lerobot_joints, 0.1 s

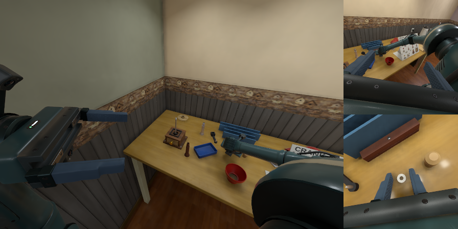R joints 11 66 -37 86 -159 66 102, 404 -597 16, 22 -61 -76, -94 -33 -1, 37. L joints 40 -8 -6 133 87 -105 172, 289 -13 468, -14 -97 -22, -99 15 -2, 110. Torso joints 465. Base. Camera 110 -36 613, 77 -34 -54, -41 -91 0
{"right_j1.pos": 10.8, "right_j2.pos": 65.6, "right_j3.pos": -37.0, "right_j4.pos": 86.0, "right_j5.pos": -159.0, "right_j6.pos": 66.5, "right_j7.pos": 101.5, "right_grip.pos": 34, "left_j1.pos": 40.2, "left_j2.pos": -7.8, "left_j3.pos": -5.8, "left_j4.pos": 132.6, "left_j5.pos": 87.0, "left_j6.pos": -104.6, "left_j7.pos": 172.2, "left_grip.pos": 100, "t1.pos": 464.8, "forward.pos": 0.0, "left.pos": 0.0, "turn_left.pos": 0.0}

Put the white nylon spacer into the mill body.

{"right_j1.pos": 10.7, "right_j2.pos": 65.6, "right_j3.pos": -37.0, "right_j4.pos": 85.8, "right_j5.pos": -159.0, "right_j6.pos": 66.2, "right_j7.pos": 101.5, "right_grip.pos": 8, "left_j1.pos": 40.3, "left_j2.pos": -7.8, "left_j3.pos": -5.9, "left_j4.pos": 132.6, "left_j5.pos": 86.9, "left_j6.pos": -104.6, "left_j7.pos": 172.2, "left_grip.pos": 100, "t1.pos": 464.6, "forward.pos": 0.0, "left.pos": 0.0, "turn_left.pos": 0.0}
